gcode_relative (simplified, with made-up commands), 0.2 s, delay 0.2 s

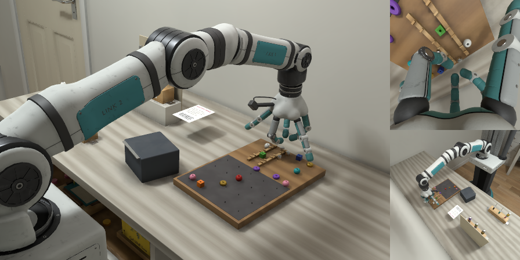R 819 -20 61, 7 0 -100, 99 -9 7, 21, tips 0 -18 132, 111 -36 131, 11 15 133, -11 15 132, -113 -37 129. Base. Camera -111 -565 622, 64 62 -46, 71 -70 3

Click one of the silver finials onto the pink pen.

G91 G1 X0.0 Y0.0 Z0.0 A0.0 B0.0 C0.0 S21.5
